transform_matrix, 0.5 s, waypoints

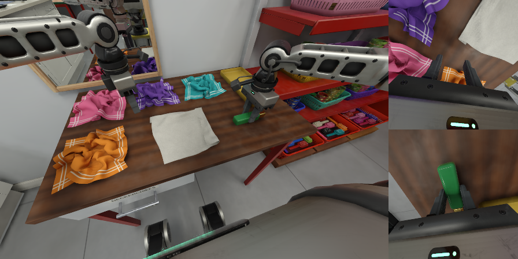R 390 -323 757, 0 0 -100, 100 2 0, 32. L 509 73 812, 0 0 -100, -96 -29 0, 48. Base. Head -17 50. Camera 114 -23 1099, 61 -19 -77, -30 -96 0
right matrix: -0.024 1.000 -0.001 0.390 1.000 0.024 -0.001 -0.323 -0.001 -0.001 -1.000 0.757; gripper: 0.032
left matrix: 0.293 -0.956 0.002 0.509 -0.956 -0.293 -0.001 0.073 0.002 -0.001 -1.000 0.812; gripper: 0.048
base: 0.000 0.000 0.000
head: -0.300 0.876

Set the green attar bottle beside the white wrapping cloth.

right matrix: -0.024 1.000 0.002 0.395 1.000 0.024 -0.001 -0.296 -0.001 0.002 -1.000 0.802; gripper: 0.029
left matrix: 0.521 -0.853 -0.003 0.467 -0.853 -0.521 0.001 0.100 -0.002 0.002 -1.000 0.812
